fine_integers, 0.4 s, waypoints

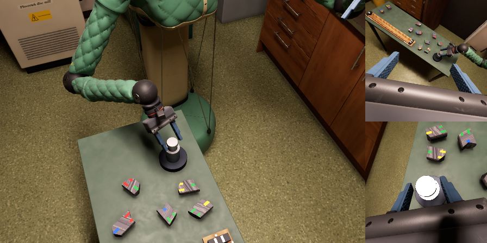R 628 -369 129, 65 13 -75, 20 -98 0, 58. L 741 35 623, 19 -76 -62, -96 -26 3, 110. Camera 1204 -659 1125, -51 30 -80, 50 87 0
62764,-36924,12875,-28603,-2839,-10803,5804,74150,3480,62321,19314,-14574,9096,11000

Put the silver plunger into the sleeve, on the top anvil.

62651,-36950,13637,-28580,-2835,-10794,6644,74187,3450,62296,19309,-14568,9107,11000
